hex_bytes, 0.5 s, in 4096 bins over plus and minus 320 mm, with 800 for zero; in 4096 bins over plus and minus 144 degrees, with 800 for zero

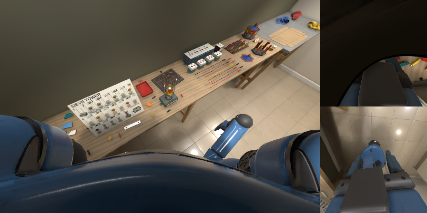R 429 741 200, 0 100 0, 73 0 -68, 69. L -745 781 -70, 0 100 -1, -2 1 100, 75. Base. Camera 840, 0 87 48, 100 0 0

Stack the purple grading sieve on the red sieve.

80080080080080080044F7F47FA853800800800345800800800
